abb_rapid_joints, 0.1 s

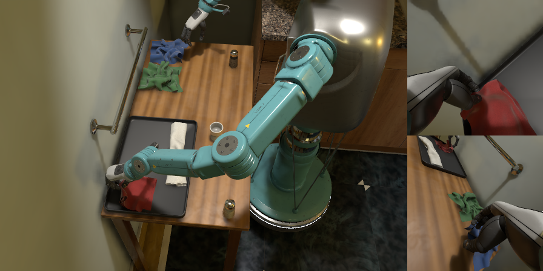R joints 97 41 -120 91 89 -23 0, 542 -165 112, 0 0 -100, 65 76 0, 40, tips 15 19 125, 21 75 126, 4 74 126. L joints 56 68 -76 71 59 -27 36, 532 537 51, 3 0 -100, -97 -25 -3, 0, tips 15 -44 122, 21 -57 125, 4 -56 124. Torso joints 305. Base. Camera 83 983 1107, 20 -56 -81, -94 -34 0
T_ROB_R: MoveAbsJ [96.6,41.1,-119.5,90.6,89.2,-23.0,0.0], vmax, fine, tool0;
T_ROB_R: g_MoveTo 40.4;
T_ROB_R: Set_thumb [14.8,19.1,124.7];
T_ROB_R: Set_index [21.2,74.6,125.6];
T_ROB_R: Set_middle [4.2,74.4,125.6];
T_ROB_L: MoveAbsJ [56.0,67.6,-75.9,70.7,59.4,-26.6,35.6], vmax, fine, tool0;
T_ROB_L: g_MoveTo 0.0;
T_ROB_L: Set_thumb [14.8,-43.8,122.0];
T_ROB_L: Set_index [21.0,-56.8,124.5];
T_ROB_L: Set_middle [4.2,-56.0,123.9];
Set_torso [305.3];
Set_base [0.0,0.0,0.0];

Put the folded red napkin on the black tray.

T_ROB_R: g_MoveTo 40.8;
T_ROB_R: Set_thumb [15.0,18.9,124.8];
T_ROB_R: Set_index [21.1,74.7,125.6];
T_ROB_R: Set_middle [4.2,74.9,125.6];
T_ROB_L: MoveAbsJ [54.4,64.9,-75.7,66.8,57.3,-23.3,36.6], vmax, fine, tool0;
T_ROB_L: Set_thumb [18.1,-62.7,113.0];
T_ROB_L: Set_index [20.4,-43.0,118.4];
T_ROB_L: Set_middle [4.5,-50.8,121.6];
Set_base [-0.1,0.0,0.0];
